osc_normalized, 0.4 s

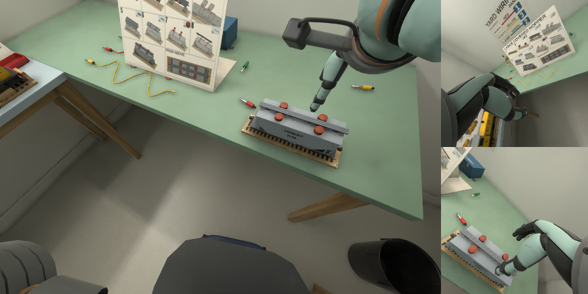R 484 -106 989, 4 3 -100, 94 -33 3, 67, tips 13 0 105, 18 79 106, 4 79 106. L 374 433 1148, 0 0 -100, -98 -20 0, 29, tips 13 -18 105, 18 -60 106, 4 -60 106. Base. Camera 227 17 1200, 47 14 -87, 18 -98 -6

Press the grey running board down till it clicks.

[-0.136, 0.031, 0.193, 0.000, 0.000, 0.000, -0.75, 0.000, 0.000, 0.000, 0.000, 0.000, 0.000, 0.000, 0.000, 0.000, 0.000, 0.000, 0.000, 0.000, 0.000, 0.000, 0.26, 0.000, 0.000, 0.000, 0.000, 0.000, 0.000, 0.000, 0.000, 0.000, 0.000, 0.000, 0.000]
